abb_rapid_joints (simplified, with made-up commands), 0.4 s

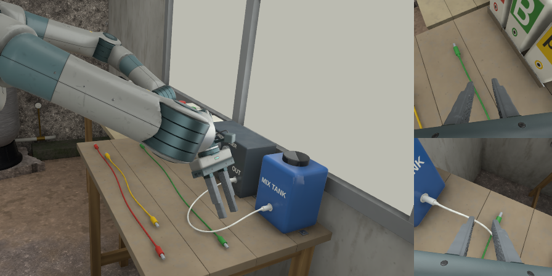R joints 67 39 -90 95 -133 97 -47, 645 -345 77, 18 -48 -86, -95 -30 -3, 38. L joints 79 20 -107 87 -120 93 -34, 658 191 77, 18 47 -86, 95 -32 2, 38. Torso joints 827. Base. Camera 145 -1017 591, 49 80 -34, 87 -49 9
T_ROB_R: MoveAbsJ [67.3,38.7,-90.2,95.1,-133.4,97.0,-47.1], v10, fine, tool0;
T_ROB_R: g_MoveTo 37.8;
T_ROB_L: MoveAbsJ [78.6,19.6,-107.3,87.0,-119.6,92.7,-34.2], v10, fine, tool0;
T_ROB_L: g_MoveTo 38.3;
Set_torso [827.3];
Set_base [0.0,0.0,0.0];

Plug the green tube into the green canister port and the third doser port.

T_ROB_R: MoveAbsJ [65.2,36.0,-87.1,90.4,-128.0,104.3,-34.7], v80, fine, tool0;
T_ROB_L: MoveAbsJ [77.3,27.6,-106.1,86.0,-115.9,95.0,-27.3], v300, fine, tool0;
Set_base [-0.1,0.0,0.0];
